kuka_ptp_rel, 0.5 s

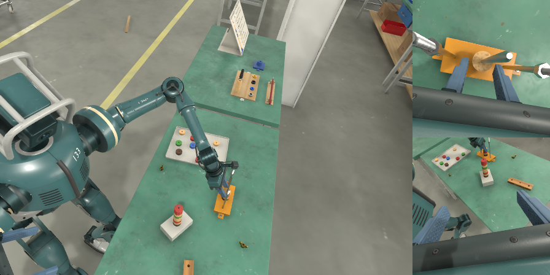R joints 49 68 6 128 -52 82 -7, 304 -199 354, 29 81 -50, 95 -31 4, 110. L joints -52 123 34 100 -100 48 61, 545 392 70, 45 13 -88, 28 -96 0, 41. Torso joints 259. Base. Camera 683 -264 1045, -26 64 -72, 86 50 14

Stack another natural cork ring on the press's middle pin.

L: PTP_REL {A1 15.73, A2 -20.93, A3 -9.32, A4 10.09, A5 -9.18, A6 7.68, A7 -6.75}
